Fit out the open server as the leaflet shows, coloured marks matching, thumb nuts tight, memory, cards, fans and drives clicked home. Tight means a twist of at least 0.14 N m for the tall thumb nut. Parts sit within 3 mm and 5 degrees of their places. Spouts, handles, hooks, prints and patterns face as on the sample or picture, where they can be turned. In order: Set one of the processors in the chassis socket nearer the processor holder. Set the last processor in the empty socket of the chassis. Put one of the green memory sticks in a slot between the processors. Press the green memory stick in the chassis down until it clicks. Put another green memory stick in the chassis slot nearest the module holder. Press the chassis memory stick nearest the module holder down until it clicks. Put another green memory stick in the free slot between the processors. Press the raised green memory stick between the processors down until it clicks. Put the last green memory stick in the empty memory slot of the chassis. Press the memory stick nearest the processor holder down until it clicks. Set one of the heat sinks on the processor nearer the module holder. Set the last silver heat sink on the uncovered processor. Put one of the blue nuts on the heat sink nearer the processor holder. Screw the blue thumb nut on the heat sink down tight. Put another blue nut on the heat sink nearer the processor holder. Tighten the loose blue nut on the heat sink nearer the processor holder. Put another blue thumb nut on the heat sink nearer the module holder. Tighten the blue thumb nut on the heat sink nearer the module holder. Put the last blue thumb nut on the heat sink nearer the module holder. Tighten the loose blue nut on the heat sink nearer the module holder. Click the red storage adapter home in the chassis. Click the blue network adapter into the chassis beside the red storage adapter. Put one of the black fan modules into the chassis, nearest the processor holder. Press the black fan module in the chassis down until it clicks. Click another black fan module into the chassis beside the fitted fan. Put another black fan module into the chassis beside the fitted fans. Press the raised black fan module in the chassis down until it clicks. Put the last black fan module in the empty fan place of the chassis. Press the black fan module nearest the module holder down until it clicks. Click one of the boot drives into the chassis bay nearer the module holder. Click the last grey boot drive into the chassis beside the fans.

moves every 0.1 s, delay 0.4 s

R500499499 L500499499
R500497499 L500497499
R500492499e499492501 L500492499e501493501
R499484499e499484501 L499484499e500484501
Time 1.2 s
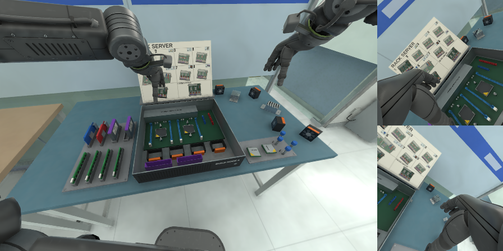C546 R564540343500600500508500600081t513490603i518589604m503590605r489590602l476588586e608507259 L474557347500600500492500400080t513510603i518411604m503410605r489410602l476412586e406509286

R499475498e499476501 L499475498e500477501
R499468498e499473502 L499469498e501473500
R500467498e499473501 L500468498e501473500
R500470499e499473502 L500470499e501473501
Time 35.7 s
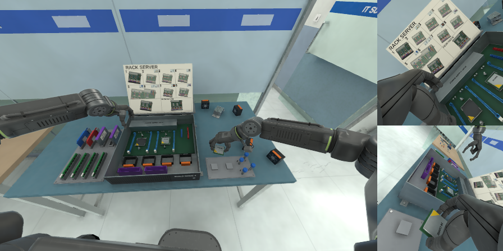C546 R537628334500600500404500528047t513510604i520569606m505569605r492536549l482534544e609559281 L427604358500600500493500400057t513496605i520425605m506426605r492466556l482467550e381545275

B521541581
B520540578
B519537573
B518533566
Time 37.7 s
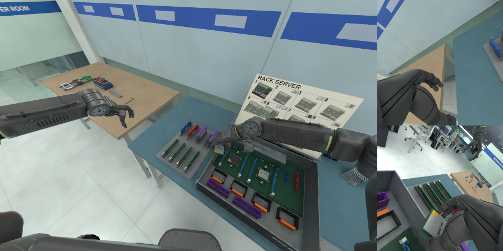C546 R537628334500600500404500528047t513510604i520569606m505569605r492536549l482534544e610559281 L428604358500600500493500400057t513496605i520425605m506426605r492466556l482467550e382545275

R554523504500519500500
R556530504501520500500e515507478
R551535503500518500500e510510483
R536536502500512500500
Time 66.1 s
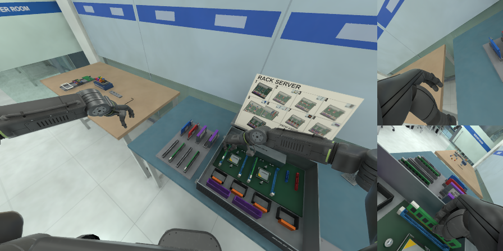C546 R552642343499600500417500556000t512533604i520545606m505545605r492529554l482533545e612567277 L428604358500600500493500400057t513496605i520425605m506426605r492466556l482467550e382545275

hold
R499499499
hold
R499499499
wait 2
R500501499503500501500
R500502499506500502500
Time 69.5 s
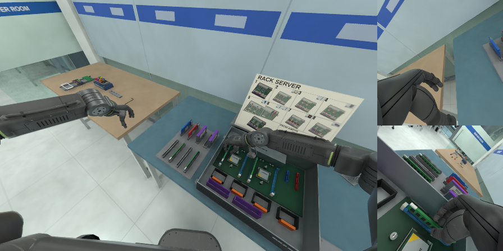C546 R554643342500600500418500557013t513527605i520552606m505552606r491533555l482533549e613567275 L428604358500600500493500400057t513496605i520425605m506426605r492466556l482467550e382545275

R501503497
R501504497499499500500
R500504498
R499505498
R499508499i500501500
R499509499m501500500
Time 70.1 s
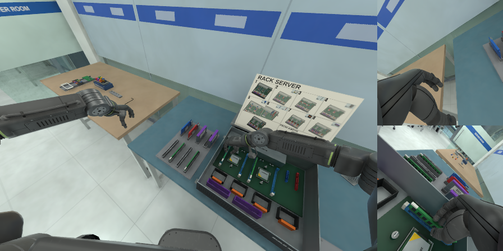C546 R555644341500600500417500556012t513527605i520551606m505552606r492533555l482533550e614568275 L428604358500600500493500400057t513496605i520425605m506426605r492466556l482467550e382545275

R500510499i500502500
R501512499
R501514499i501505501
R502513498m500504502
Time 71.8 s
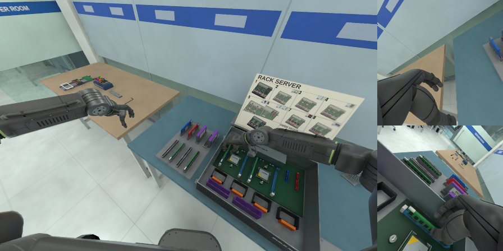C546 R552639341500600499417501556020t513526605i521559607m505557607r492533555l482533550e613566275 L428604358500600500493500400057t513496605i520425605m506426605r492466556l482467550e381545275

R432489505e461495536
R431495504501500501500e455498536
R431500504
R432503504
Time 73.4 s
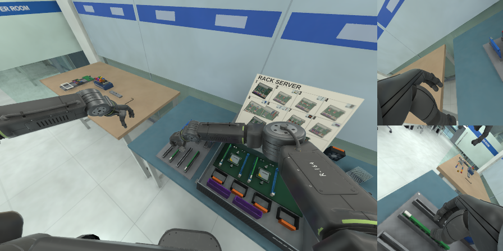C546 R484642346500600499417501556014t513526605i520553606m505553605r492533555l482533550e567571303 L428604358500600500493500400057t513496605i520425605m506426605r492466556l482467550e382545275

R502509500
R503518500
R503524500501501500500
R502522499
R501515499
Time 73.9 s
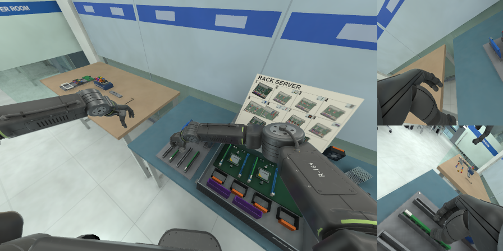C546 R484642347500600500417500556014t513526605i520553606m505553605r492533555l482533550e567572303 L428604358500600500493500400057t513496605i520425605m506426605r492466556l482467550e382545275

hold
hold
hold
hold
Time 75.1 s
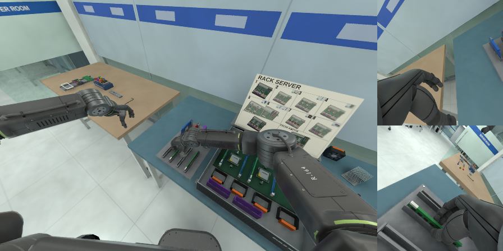C546 R485651347500600500418500557014t513526605i520553606m505553605r492533555l482533550e565578301 L428604358500600500493500400057t513496605i520425605m506426605r492466556l482467550e382545275

R500499499500499500500
Rt500506500i500493500m500495500
Rt500505500i500493500m500494500
Rt500505499i500494499m500499499
Rt500505498i499496498m500497498
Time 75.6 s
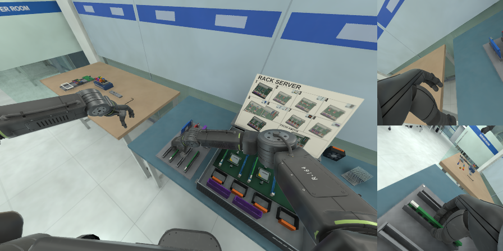C546 R485651347500600500418500557010t513528605i520550606m505550605r492533555l482533550e565578301 L428604358500600500493500400057t513496605i520425605m506426605r492466556l482467550e382545275

Rt501512495i498493497m499494496r500501498l500500498
Rt502518492i497490495m499490495r500500497
Rt502518492i497488495m499489495l501500498
Rr500500498l501501498
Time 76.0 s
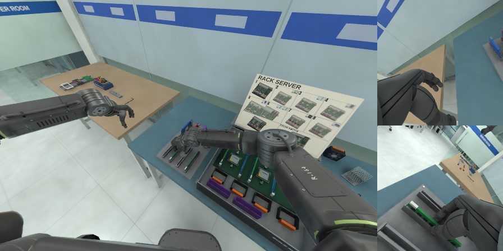C546 R485651347500600500417500556003t513532605i521546606m505548606r492533555l482533550e565577301 L428604358500600500493500400057t513496605i520425605m506426605r492466556l482467550e382545275

Rr500500498
Rr500498500l500500498
Ri498490496
Rr500498501
Rr500498501
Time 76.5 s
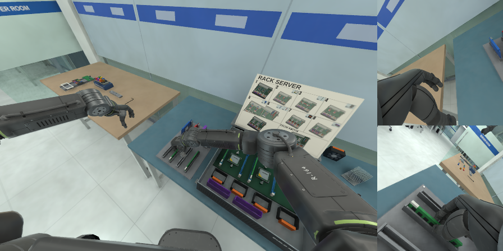C546 R485651347500600500417500556000t513534604i520546606m504548606r492534552l482534547e565577301 L428604358500600500493500400057t513496605i520425605m506426605r492466556l482467550e382545275

Rr500498501
Rr500498502
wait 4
R502486498
R503472498e508482504
R510455497e518472505
R519447495e527467503
R533449492e539469497
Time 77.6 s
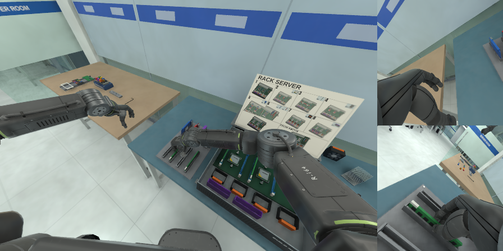C546 R485651347500600500417500556000t513534604i521546606m504548606r492529555l482533546e565577301 L428604358500600500493500400057t513496605i520425605m506426605r492466556l482467550e382545275

R546457489e548473490
R557470487499500500500e554478483
R563480485e556481477
R566488485
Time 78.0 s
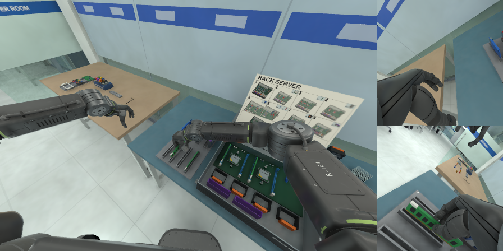C546 R488636346500600501417500556000t513534604i521546606m504547605r492529555l482533546e570570302 L428604358500600500493500400057t513496605i520425605m506426605r492466556l482467550e382545275

R567493485
R568497485
R568499484
R568500484
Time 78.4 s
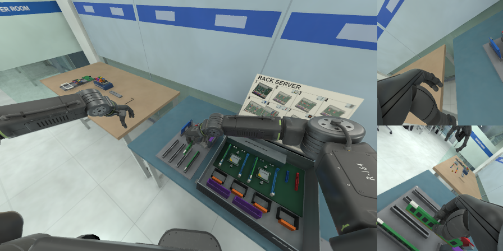C546 R507626342500600501417500556000t513534604i521546606m504547605r492529555l482533546e588561298 L428604358500600500493500400057t513496605i520425605m506426605r492466556l482467550e382545275

R568501485e538495458
R567502485e534496457
R567505485e529498458
R566510485e525501459
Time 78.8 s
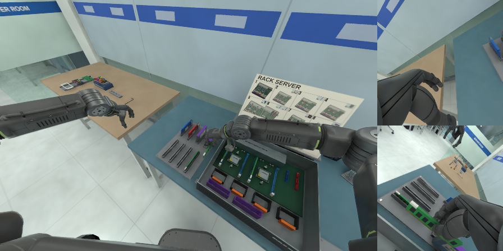C546 R530625338500600500417500556000t513534604i521546606m504547605r492529555l482533546e606559286 L428604358500600500493500400057t513496605i520425605m506426605r492466556l482467550e382545275

R564516486
R556526488
R547534490
R531537493
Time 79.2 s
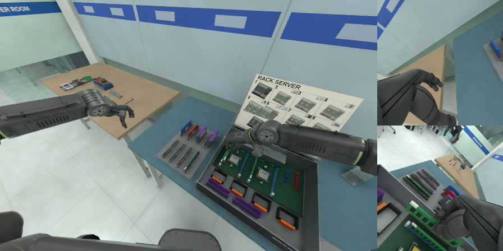C546 R552627333500600500417500556000t513534604i521546606m504547605r492529555l482533546e618558271 L428604358500600500493500400057t513496605i520425605m506426605r492466556l482467550e382545275

R517534495
R506522497
hold
R500502499
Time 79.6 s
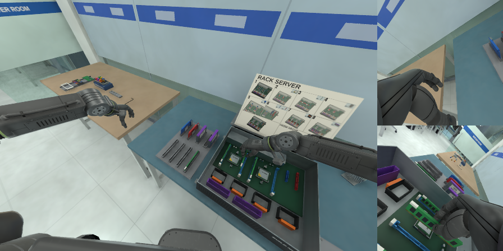C546 R571635329500600500417500556000t513534604i521546606m504547605r492529555l482533546e624560260 L428604358500600500493501400057t513496605i520425605m506426605r492466556l482467550e381545275

hold
hold
hold
hold
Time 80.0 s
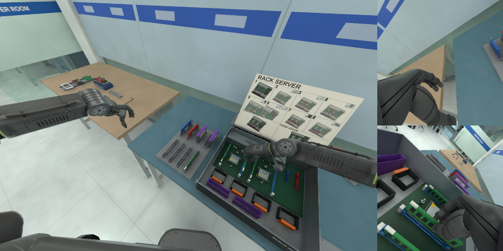C546 R574643328500600500417500556000t513534604i521546606m504547605r492529555l482533546e624563259 L428604358500600500493500400057t513496605i520425605m506426605r492466556l482467550e382545275

R499499500
hold
R499499500
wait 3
R500502498502500506500
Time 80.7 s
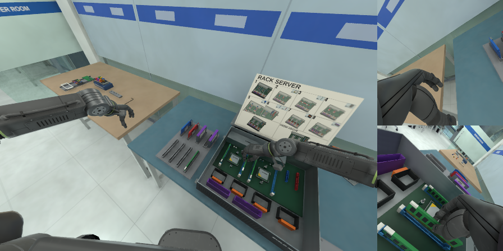C546 R574643329500600500417500556000t513534604i521546606m504547605r492529555l482533546e623563259 L428604358500600500493500400057t513496605i520425605m506426605r492466556l482467550e381545275

R501504497504501510500
R502506497504501510500
R502506498
R501507499
R499508499
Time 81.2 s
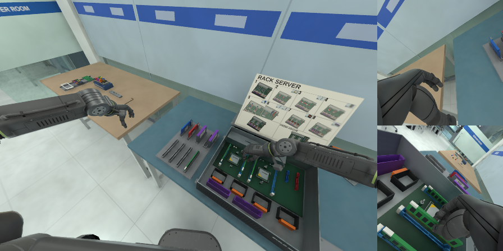C546 R574643329497600501417497556000t513534604i521546606m504547605r492529555l482533546e624564259 L428604358500600500493500400057t513496605i520425605m506426605r492466556l482467550e382545275

R499507500
R500507499
hold
R500505498
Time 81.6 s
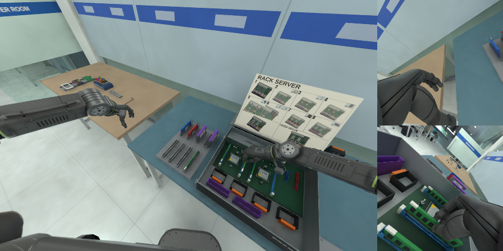C546 R574646329490599504418490557000t513534604i521546606m504547605r492529555l482533546e624567257 L428604358500600500493500400057t513496605i520425605m506426605r492466556l482467550e381545275

hold
R500504498500500500500
hold
hold
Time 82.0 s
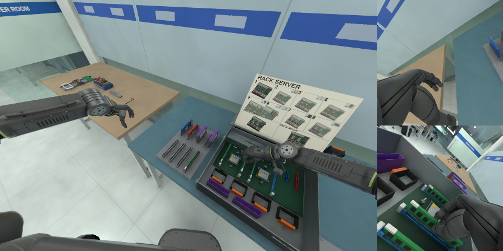C546 R574647329490599504418489557000t513534604i521546606m504547605r492529555l482533546e624568258 L428604359500600501493501400057t513496605i520425605m506426605r492466556l482467550e382545275

R500500498500501500500
R501500497500502500500
hold
hold
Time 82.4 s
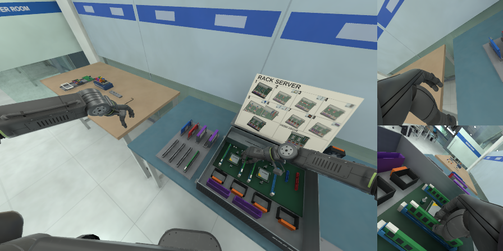C546 R574648329490599504418489557000t513534604i521546606m504547605r492529555l482533546e623568257 L428604358500600500493500400057t513496605i520425605m506426605r492466556l482467550e382545275

R500500499
R499500499500499500500
hold
R499500499
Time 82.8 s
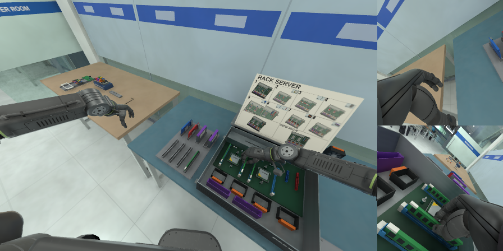C546 R574648328490599504420489558000t513534604i521546606m504547605r492529555l482533546e624568257 L428604358500600500493500400057t513496605i520425605m506426605r492466556l482467550e382545275

R499500499500499500500
hold
hold
Rt502513495i498492497m500493497r500499501
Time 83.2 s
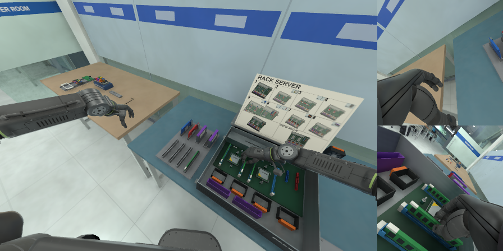C546 R574648328490599504419489558000t513534604i521546606m504547605r492529555l482533546e623568257 L428604358500600500493500400057t513496605i520425605m506426605r492466556l482467550e381545275

R500499499t500504498i499497499m500498499
R500496499t500499500i500501500m500501500r500500499
R500493498t500499500i500502500r500501499
R500489498500500499500t500499500i500502500m500502500
R501486498499500497500t500498500i500502500m500502500e502488501
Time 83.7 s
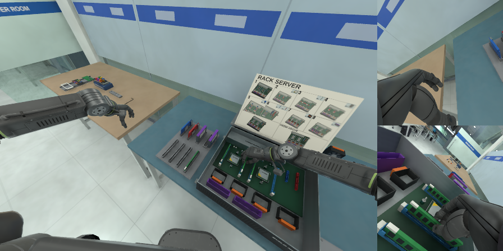C546 R574648329490599504419489557000t513534604i521546606m504547605r492529555l482533546e623568257 L428604358500600500493500400057t513496605i520425605m506426605r492466556l482467550e381545275

R504488496498499493500t500497500i500503500m500503500e501486504
R505493495496499491500i500504500r500501500l500500501
R505497495497499492500i499503500l500499502
R502499497t501498501i499501500m501501500r500501500
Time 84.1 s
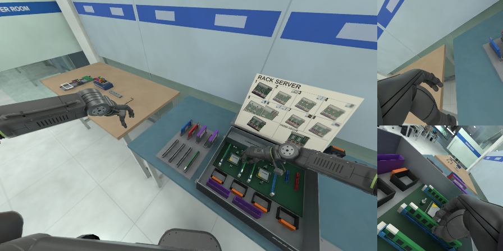C546 R574646328490599504419489557004t512532604i521548606m504548606r492529554l482533546e624567256 L428604358500600500493500400057t513496605i520425605m506426605r492466556l482467550e381545275

Rr500504501l500500503
Rt500499500
Rr500501500
Rr500501501l500500501
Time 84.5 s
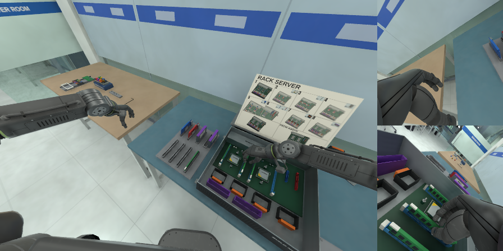C546 R576644327498600501418498557010t512529604i521552606m504551606r492530554l482533547e624563257 L428604358500600500493500400057t513496605i520425605m506426605r492466556l482467550e382545275

R501500498
R501502498499500500500
R501503498
R500504499
R499505499i500500499
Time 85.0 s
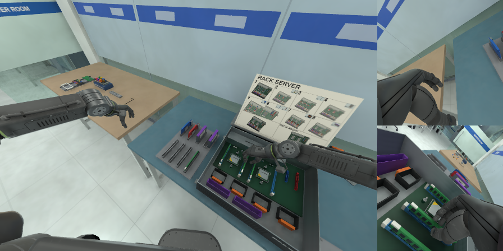C546 R576643327500600500417500556012t512527604i520552606m505552606r492533555l482533550e624563257 L428604358500600500493500400057t513496605i520425605m506426605r492466556l482467550e381545275

R499507499
R499509499
R500510499
R501512499500500499500
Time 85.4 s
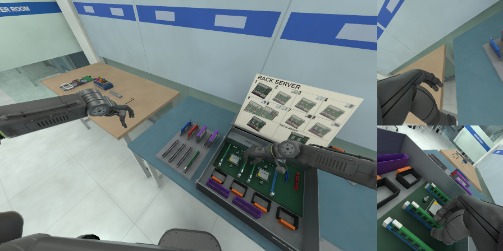C546 R576644327500600500417500556012t512527604i520551606m505552606r492534556l482533550e624563258 L428604358500600500493500400057t513496605i520425605m506426605r492466556l482467550e382545275

R501513499i500504502m500504502
R502513498
Ri500506503m501506503
R503512498i501508503m501507503
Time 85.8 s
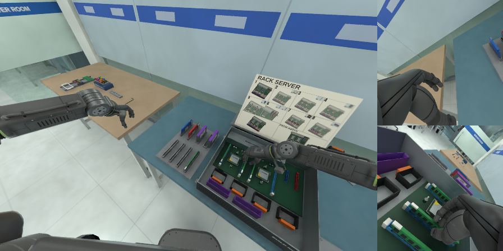C546 R576645327499600500417499556009t512527604i520549604m505549604r492534556l482533550e624564259 L428604359500600501493501400057t513496605i520425605m506426605r492466556l482467550e382545276

Ri501509504m501508504
hold
R502507498t500499500i501510503m500508503
R502497498i502510503m500508503
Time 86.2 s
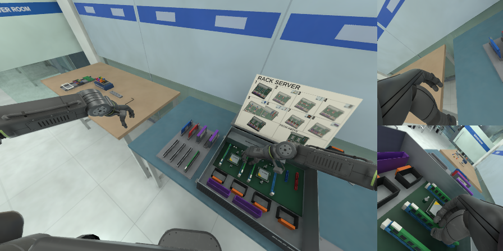C546 R576646328500600501417499556008t512527604i519547603m505548603r492534556l482533550e624565260 L428604359500600501493501400057t513496605i520425605m506426605r492466556l482467550e383545276

R499485499i502511503
R488469500
R474457501i500499499m500499500
R458458502i499494498m500496498e496484514
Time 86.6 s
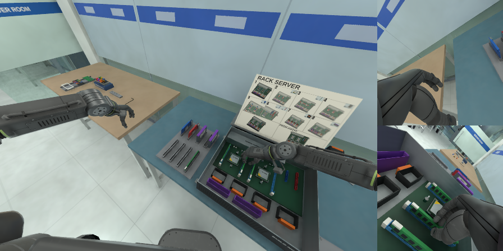C546 R576646328500600501417499556010t512527604i519549605m505551605r492534556l482533550e624565260 L428604359500600501493501400057t513496605i520425605m506426605r492466556l482467550e382545276

R447468503i499494498m500495498e491487524
R440479505e485493533
R437487506e480497538
R436493505e475501541
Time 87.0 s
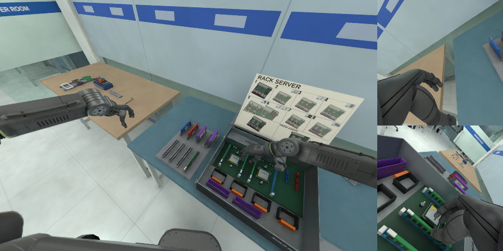C546 R572638327500600500417500556019t512527604i521559607m505558607r492534556l482533550e624561257 L427604358500600500493500400057t513496605i520425605m506426605r492466556l482467550e381545275

R435497504e472502542
R435500504
R435502504
R436505505
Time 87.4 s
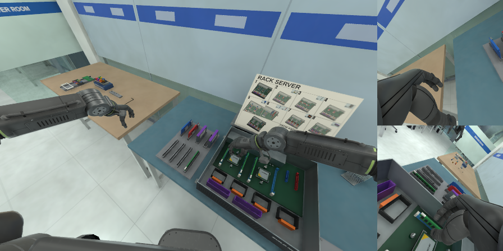C546 R553630329501600500417501556014t512526604i520553605m505553605r492534556l482533550e620558267 L428604359500600500493500400057t513496605i520425605m506426605r492466556l482467550e382545275

R437511504
R442518504
R450525503e458523525
R465528502501501501500e467522516
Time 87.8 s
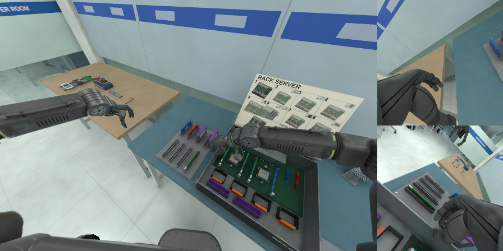C546 R531629331501600500417501556014t512526604i520553605m505553605r492534556l482533550e610559282 L428604358500600500493500400057t513496605i520425605m506426605r492466556l482467550e382545275

R479528501
R492520500
hold
hold
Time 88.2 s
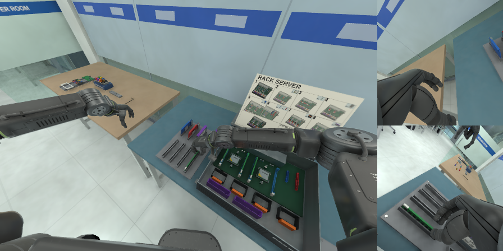C546 R510634333501600499417501556014t512526604i520553605m505553605r492534556l482533550e595566293 L428604358500600500493500400057t513496605i520425605m506426605r492466556l482467550e382545275

hold
hold
hold
hold
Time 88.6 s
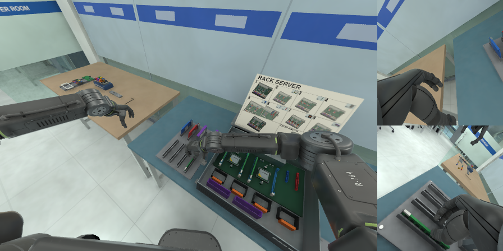C546 R505642333500600500418500557014t512526604i520553605m505553605r492534556l482533550e590572295 L428604358500600500493500400057t513496605i520425605m506426605r492466556l482467550e382545275

R502500498
hold
hold
R501499499
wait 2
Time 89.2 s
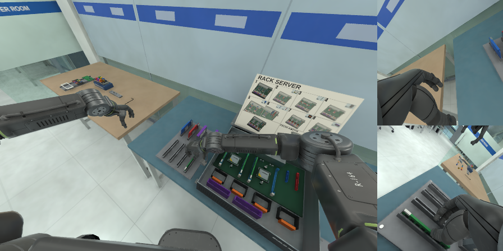C546 R505642333500600500418500557014t512526604i520553605m505553605r492534556l482533550e590572294 L428604358500600500493500400057t513496605i520425605m506426605r492466556l482467550e382545275

R501509499
R501518499
R500524499500499500500
R500522499
R501514499
R501507498
